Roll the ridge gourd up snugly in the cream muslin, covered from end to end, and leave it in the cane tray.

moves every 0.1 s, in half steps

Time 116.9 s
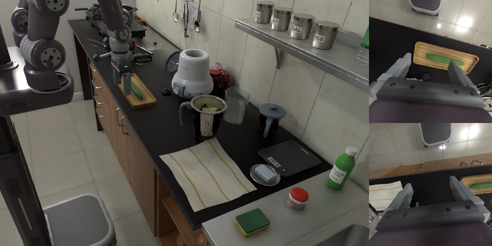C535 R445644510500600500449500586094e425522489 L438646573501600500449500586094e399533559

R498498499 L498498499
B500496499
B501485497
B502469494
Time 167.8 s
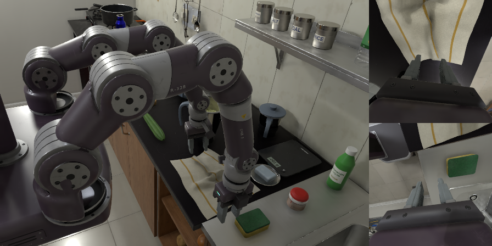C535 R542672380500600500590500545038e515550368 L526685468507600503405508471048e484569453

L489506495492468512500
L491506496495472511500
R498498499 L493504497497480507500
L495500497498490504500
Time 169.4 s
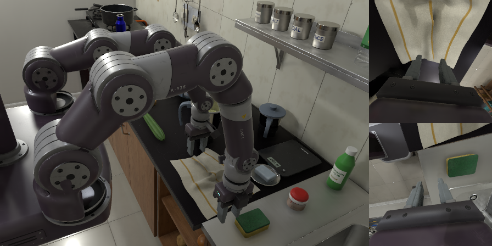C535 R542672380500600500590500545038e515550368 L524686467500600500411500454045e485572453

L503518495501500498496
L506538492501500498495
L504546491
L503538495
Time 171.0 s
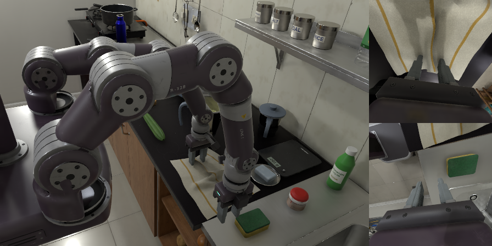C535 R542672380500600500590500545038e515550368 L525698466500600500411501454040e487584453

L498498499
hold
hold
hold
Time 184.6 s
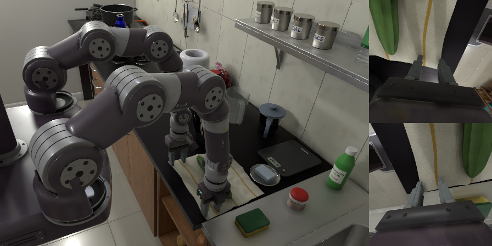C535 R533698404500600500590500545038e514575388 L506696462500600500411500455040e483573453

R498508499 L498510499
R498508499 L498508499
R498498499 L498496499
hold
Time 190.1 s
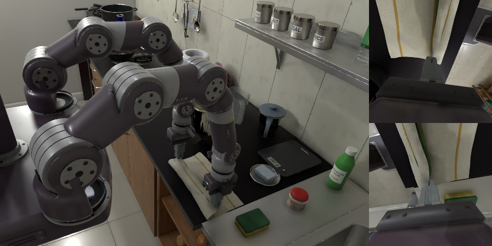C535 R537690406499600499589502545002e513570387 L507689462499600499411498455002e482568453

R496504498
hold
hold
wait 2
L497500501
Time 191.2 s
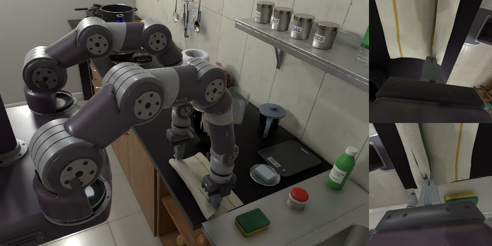C535 R537691406500600500589500545004e513570387 L507690462500600500411500455002e482568453

R498498499500500500514 L498498499500500500514
hold
hold
R499494497 L498494499
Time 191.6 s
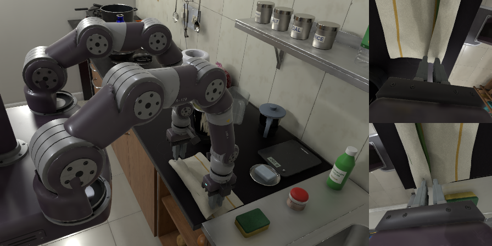C535 R537691406500600500589500545016e513570387 L507690462500600500411500455017e482568453

R499474497 L498472499
R498450499501500498505 L496446500
R496442509505500494500 L475430502
R492450518510500489512 L452426509500500500512
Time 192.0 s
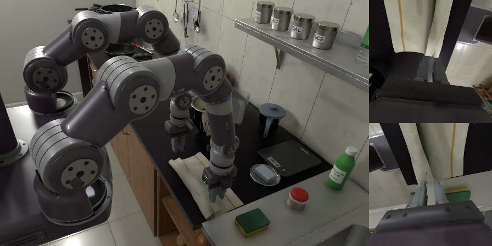C535 R537682407503600503589496545031e511562386 L504679463500600500411500455018e479559453

R487466529517500482500 L435432527
R485482537522500477510 L432444548500500500527
R489488539522500477500 L445460562
R490490535521500479500 L464470574501500503500
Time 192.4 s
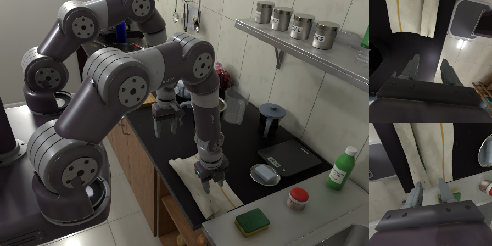C535 R534678414519597517587476543041e506557387 L492668473501600500411501455055e469547459

R489492533523500480511 L475476572501500503515
R486492535524500481500 L480480561
R485490533524500481510 L482482549
R487488529524498481500 L489488528
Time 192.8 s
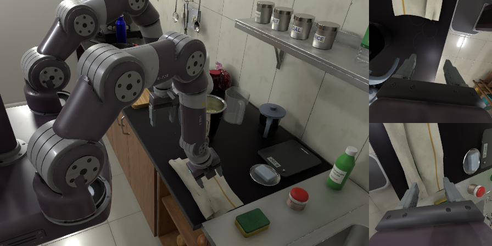C535 R532676422532589532582457537062e501557389 L488665486500600500411500455070e463545466

R486488531525498485500
R485490533526498486510
R484488534528498482500
R480486537531498481510
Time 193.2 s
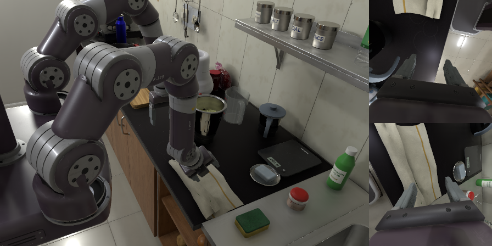C535 R529674429542577548575441529082e498560392 L488665486500600500411500455070e463545467

R480484539533496482500
R481484540534496483510
R481484540534496483500
R484490530528498482500
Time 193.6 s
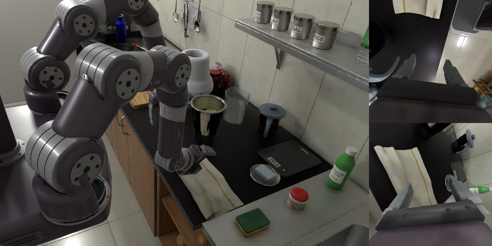C535 R525671437549558565566427515092e495567395 L488665486500600500411500455070e463545466

R491498515513504477500
R497502503499512473500
R500506496492516470500
R502508492490518469500
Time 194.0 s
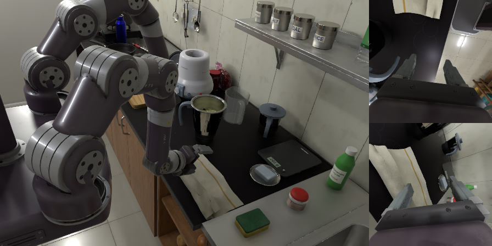C535 R525672438564547560552415511092e488574400 L488665486500600500411500455070e463545466

R502508492488518468500
R502506492488520468500
R502506492489520471500
R500506491489516475500
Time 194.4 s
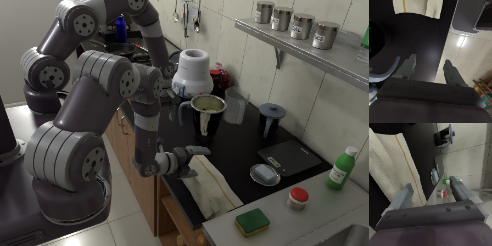C535 R526673437580536548534407512092e479583406 L488665486500600500411500455070e463545466

R499508493491512481500
R497510492495508487500e452542409 L499498497e502502501
R494514493 Le505500503
R492510490
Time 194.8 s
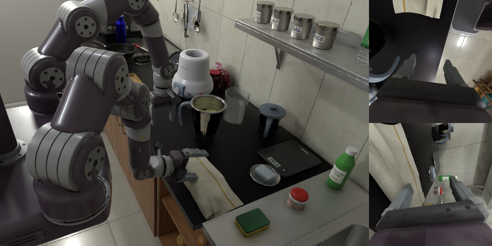C535 R525676436585530543527405514092e472591399 L488665486500600500411500455070e463545467

hold
R497504496
hold
R499504497499500502503
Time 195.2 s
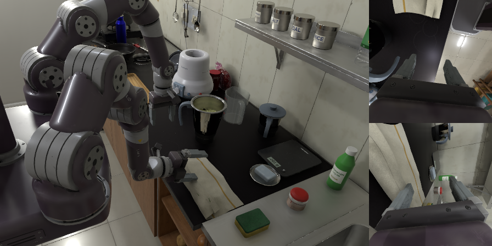C535 R525676436585530543527405514091e471592396 L488665486500600500411500455070e464545467

hold
hold
L500496496
hold
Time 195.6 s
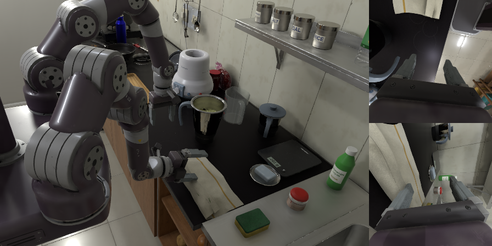C535 R525676436585530543527405514092e471592396 L488665486500600500411500455070e464545467

hold
hold
R524504509
R553506523
R568510529
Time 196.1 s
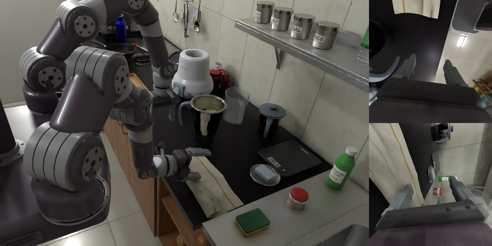C535 R528676438585530543527405514092e474592397 L488664486500600500411500455070e463545467

R566512529
R563512527
R561512526
R561512526
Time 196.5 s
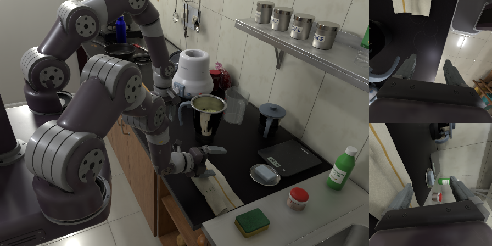C535 R544679446585531542528405514094e482597397 L488665486500600500411500455070e463545467

R561508526
R544494518
R521482507
R502476501
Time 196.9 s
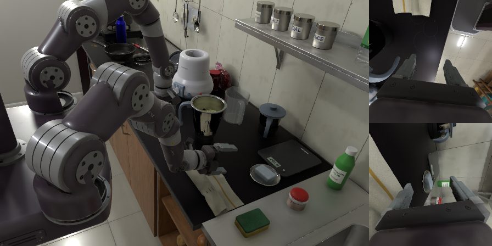C535 R553680450585531542528405514094e487600397 L489665486500600500411500455070e463545467

R492476494
R474476486
R457478478
R449486472
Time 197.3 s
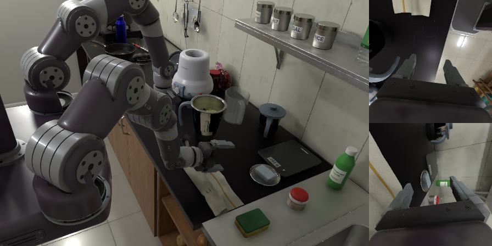C535 R548674448585531543528405514094e484593397 L488665486500600500411500455070e463545467

R451494473
R467504480
R481514489
R493518492
